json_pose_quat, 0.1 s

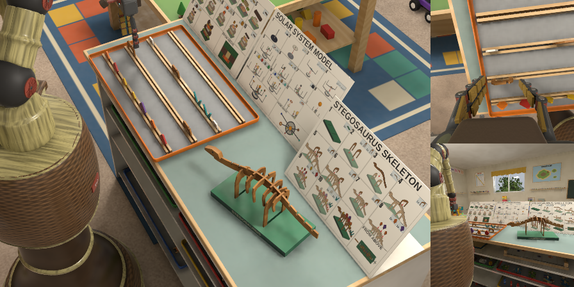R 152 647 88, 0 -1 -100, 55 -83 1, 82. Camera 743 -1068 1466, -11 67 -74, 99 16 -1
{"arm": {"position": [0.152, 0.647, 0.088], "rotation": [0.005, 0.957, 0.289, 0.000], "gripper": 0.082}}

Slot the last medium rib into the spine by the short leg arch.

{"arm": {"position": [0.152, 0.647, 0.084], "rotation": [0.001, 0.957, 0.289, 0.000]}}
